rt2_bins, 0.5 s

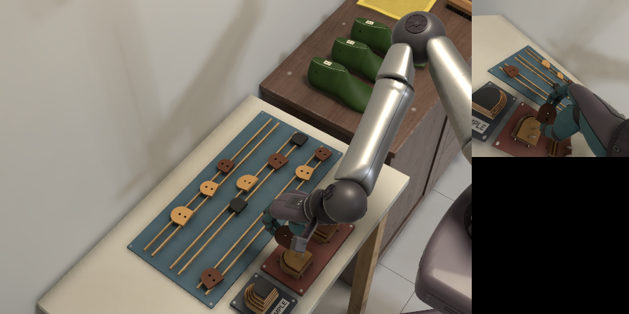R 419 155 90, 2 0 -100, 100 0 2, 41, tips 15 18 124, 24 74 125, 6 75 125, -10 43 56, -22 42 51. Base. Camera 29 710 1211, 42 -46 -78, -79 -61 -6

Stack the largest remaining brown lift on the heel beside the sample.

0 109 131 123 128 128 129 185 128 128 128 128 128 128 128 128 128 128 128 128 128 128 128 128 128 128
